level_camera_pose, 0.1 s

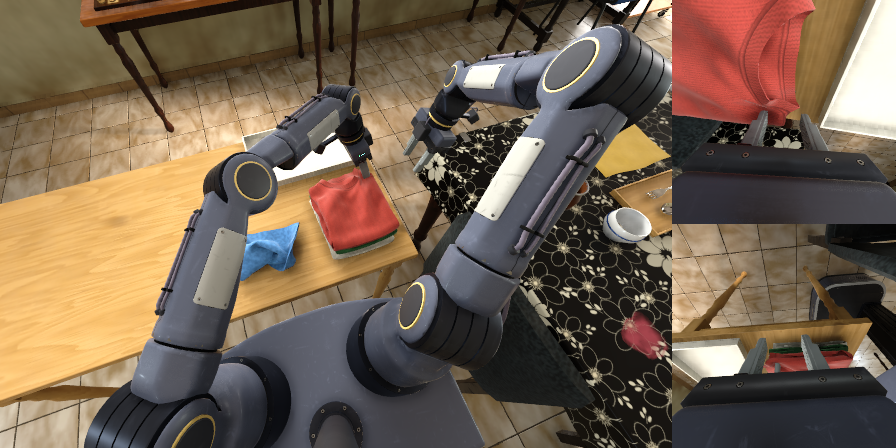R 204 614 530, -29 95 -10, 34 0 -94, 49. L 71 657 538, 28 96 -1, -35 11 93, 46. Base. Camera 726, 0 88 48, 100 0 0
R551654383471595490534500406049 L518664385528596499465511593046 B500500500

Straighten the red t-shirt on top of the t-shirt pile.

L517664385528596499465511593046
